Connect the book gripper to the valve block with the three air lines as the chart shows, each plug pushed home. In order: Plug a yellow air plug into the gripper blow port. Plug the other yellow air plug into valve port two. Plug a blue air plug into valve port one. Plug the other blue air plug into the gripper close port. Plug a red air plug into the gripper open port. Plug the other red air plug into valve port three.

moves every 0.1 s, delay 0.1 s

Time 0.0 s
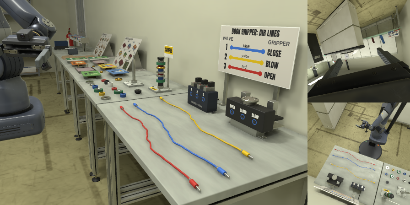C517 R413526408504529404600504505110e355446475

hold
B502496499
B506487498
B512475496
B518462494
B522453492
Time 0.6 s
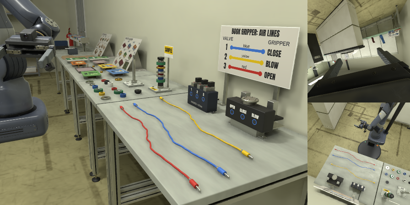C517 R421526401503529404600504504110e365446469

B524448491
B526446490
B525448491
B523452492
B519459493
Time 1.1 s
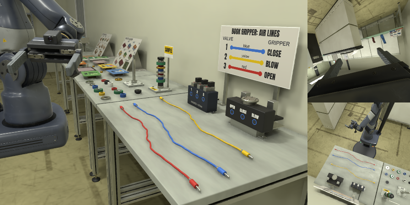C517 R444526380499529404600505501110e389446450

B515469494
B510481496
B503493499
hold
hold
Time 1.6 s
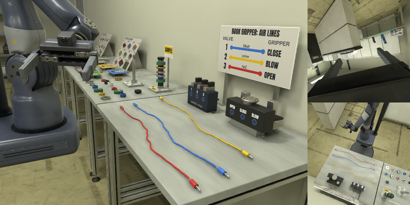C517 R451526373498529404600505499110e397446443

hold
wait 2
R500501500
R500504500e500504500
R501510500e499510500
R501516500e499517500
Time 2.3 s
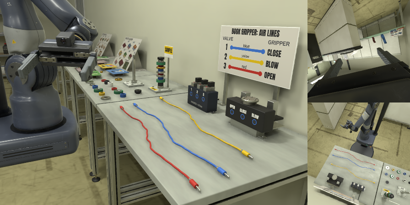C517 R451527373498529404600504500110e398448443

R500521500e501520500
R500525500e506520499
R500525499e507520498
R501522499e503520499
R500520500e500520500
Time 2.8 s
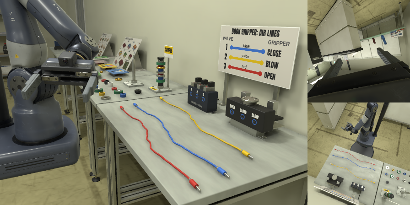C517 R451539373498529404600505500110e400459442

R500519500e498520500
R500519500e498521500
R500520500e499521500
R501521500e500521500
R501521500e501521500
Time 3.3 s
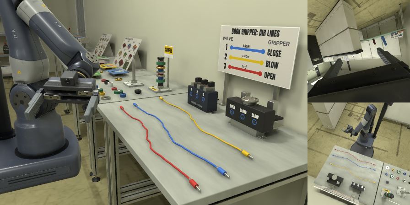C517 R451551373498529404600504500110e400470442

R500520500e499521500
R500520500e498521501
R500521500e500521500
R500520500e500520500
R500518500e498520501
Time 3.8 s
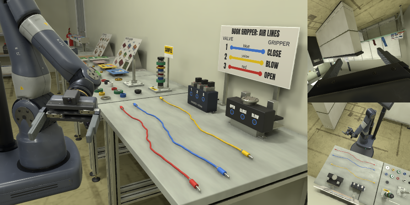C517 R451562373498529404600504500110e400481442

R500514500e492521502
R501508499e492515502
Re496506501
R500500500
hold
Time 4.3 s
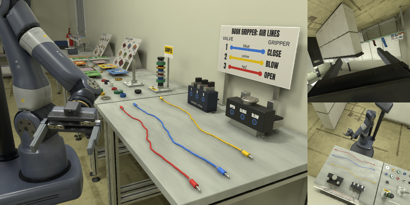C517 R451567373498529404600504500110e397487443

hold
hold
R512503505504500495495
R525505511509500490487
R538507518513499485500
R546509524517499482492
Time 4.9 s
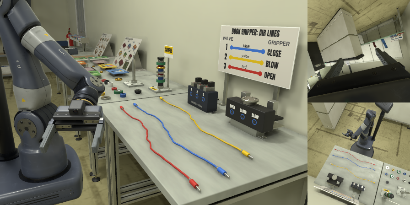C517 R458568376502537407600494500097e398487442

R552510530519500480500
R554510536520501479491
R553511541521501480500
R550510544522501481492
R549509548522502482500
